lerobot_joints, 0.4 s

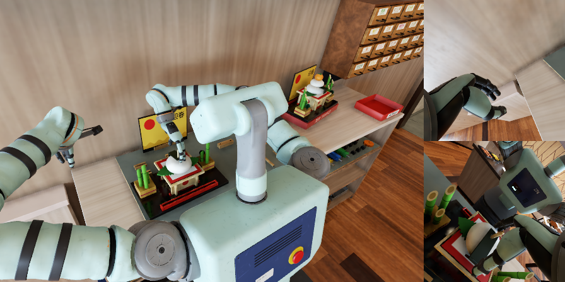R joints 117 29 -91 65 -85 129 11, 482 -6 965, 2 3 -100, -100 -3 -2, 81, tips 13 -9 104, 18 88 105, 4 89 106. L joints 145 98 -115 121 -125 90 -136, 498 331 1054, 0 0 -100, -94 -34 0, 22, tips 13 -22 105, 20 -57 105, 5 -57 105. Torso joints 162. Base. Camera -175 295 1584, 64 -45 -62, -54 -84 5
{"right_j1.pos": 117.3, "right_j2.pos": 29.2, "right_j3.pos": -90.6, "right_j4.pos": 65.0, "right_j5.pos": -84.9, "right_j6.pos": 128.7, "right_j7.pos": 11.4, "right_grip.pos": 100, "right_thumb_x.pos": 13.2, "right_thumb_y.pos": -9.2, "right_thumb_z.pos": 103.6, "right_index_x.pos": 18.0, "right_index_y.pos": 88.3, "right_index_z.pos": 104.5, "right_middle_x.pos": 3.7, "right_middle_y.pos": 88.6, "right_middle_z.pos": 105.6, "left_j1.pos": 145.4, "left_j2.pos": 98.1, "left_j3.pos": -114.6, "left_j4.pos": 121.4, "left_j5.pos": -124.8, "left_j6.pos": 90.0, "left_j7.pos": -136.3, "left_grip.pos": 27, "left_thumb_x.pos": 12.8, "left_thumb_y.pos": -21.9, "left_thumb_z.pos": 104.6, "left_index_x.pos": 20.2, "left_index_y.pos": -56.6, "left_index_z.pos": 105.1, "left_middle_x.pos": 5.3, "left_middle_y.pos": -56.6, "left_middle_z.pos": 104.9, "t1.pos": 162.5, "forward.pos": 0.0, "left.pos": 0.0, "turn_left.pos": 0.0}

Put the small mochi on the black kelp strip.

{"right_j1.pos": 125.5, "right_j2.pos": 35.7, "right_j3.pos": -99.7, "right_j4.pos": 65.8, "right_j5.pos": -90.1, "right_j6.pos": 142.2, "right_j7.pos": -13.3, "right_grip.pos": 100, "right_thumb_x.pos": 13.2, "right_thumb_y.pos": -9.3, "right_thumb_z.pos": 103.5, "right_index_x.pos": 17.8, "right_index_y.pos": 87.6, "right_index_z.pos": 104.8, "right_middle_x.pos": 3.7, "right_middle_y.pos": 88.0, "right_middle_z.pos": 105.6, "left_j1.pos": 145.4, "left_j2.pos": 98.0, "left_j3.pos": -114.6, "left_j4.pos": 121.4, "left_j5.pos": -124.8, "left_j6.pos": 90.0, "left_j7.pos": -136.2, "left_grip.pos": 27, "left_thumb_x.pos": 12.9, "left_thumb_y.pos": -22.0, "left_thumb_z.pos": 104.6, "left_index_x.pos": 20.2, "left_index_y.pos": -56.7, "left_index_z.pos": 105.1, "left_middle_x.pos": 5.3, "left_middle_y.pos": -56.7, "left_middle_z.pos": 104.8, "t1.pos": 162.6, "forward.pos": 0.0, "left.pos": 0.2, "turn_left.pos": 0.0}
